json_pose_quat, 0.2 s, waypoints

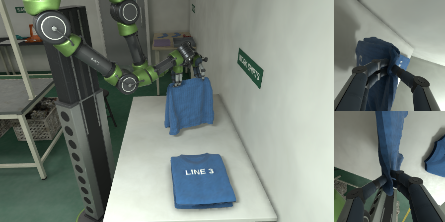R 310 339 372, -13 6 -99, 79 -60 -14, 1, tips 0 -14 144, 12 4 146, -12 5 146. L 419 486 372, 48 -33 -81, 64 -50 58, 1, tips 0 10 144, 12 -9 146, -12 -8 146. Base. Camera 903 -833 927, -43 76 -49, 88 47 -3
{"right": {"position": [0.310, 0.339, 0.372], "rotation": [0.058, -0.892, -0.445, 0.046], "gripper": 0.001, "thumb": [0.000, -0.014, 0.144], "index": [0.012, 0.004, 0.146], "middle": [-0.012, 0.005, 0.146]}, "left": {"position": [0.419, 0.486, 0.372], "rotation": [0.267, 0.854, 0.421, 0.151], "gripper": 0.001, "thumb": [0.000, 0.010, 0.144], "index": [0.012, -0.009, 0.146], "middle": [-0.012, -0.008, 0.146]}, "base": [0.000, 0.000, 0.000]}

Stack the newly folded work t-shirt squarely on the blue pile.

{"right": {"position": [0.309, 0.339, 0.372], "rotation": [0.056, -0.893, -0.445, 0.047], "gripper": 0.000, "thumb": [0.000, 0.014, 0.128], "index": [0.012, -0.020, 0.132], "middle": [-0.012, -0.018, 0.132]}, "left": {"rotation": [0.268, 0.853, 0.420, 0.153], "gripper": 0.000, "thumb": [0.000, -0.018, 0.127], "index": [0.012, 0.014, 0.133], "middle": [-0.012, 0.017, 0.133]}, "base": [0.005, -0.019, -0.105]}
